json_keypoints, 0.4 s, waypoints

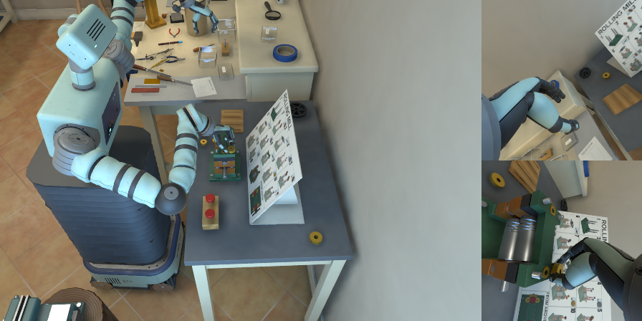R 512 -23 164, 39 -35 -85, 67 75 0, 11, tips 12 23 104, 14 54 105, 5 37 53. L 397 394 382, 0 0 -100, -98 -18 0, 48, tips 13 -9 104, 17 -69 106, 4 -70 105. Base. Camera 585 -910 1113, -3 66 -75, 100 4 0
{"right": {"points": [464.9, 19.5, 265.8, 502.0, -34.3, 164.0, 522.3, -11.5, 163.9], "thumb": [11.6, 22.8, 104.0], "index": [13.8, 54.5, 105.1], "middle": [5.5, 37.5, 53.1]}, "left": {"points": [397.4, 393.5, 502.1, 363.5, 387.9, 382.2, 430.8, 400.1, 382.1], "thumb": [12.7, -8.6, 104.4], "index": [17.3, -69.4, 105.6], "middle": [3.7, -69.8, 105.2]}, "base": [0.0, 0.0, 0.000]}

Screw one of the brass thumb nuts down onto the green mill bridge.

{"right": {"points": [473.6, 23.4, 266.4, 506.6, -31.5, 164.5, 521.9, -18.6, 164.4], "thumb": [17.2, 59.0, 86.1], "index": [20.1, 18.4, 84.9]}, "left": {"points": [397.2, 393.0, 502.3, 363.3, 387.3, 382.3, 430.7, 399.5, 382.3], "thumb": [12.8, -8.7, 104.4], "middle": [3.7, -69.9, 105.2]}, "base": [-0.1, 0.0, 0.000]}
